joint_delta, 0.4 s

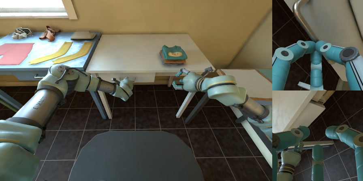R joints 40 55 -40 134 61 -86 -110, 533 -229 889, 78 24 -57, -55 -17 -82, 28, tips 0 -22 147, 19 11 147, -19 11 147. L joints 81 13 -125 84 32 -73 -41, 683 64 726, 86 -1 -51, 51 0 86, 0, tips 0 4 147, 5 -7 147, -7 -7 147. Torso joints 262. Base. Head 0 49. Camera 102 -1 1294, 66 0 -75, 0 -100 0

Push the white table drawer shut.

R500500500499500500499499t500500500i501500500m500500500 L500494499473497523489500t500494497i491508495m507507496 B500500500 E499500
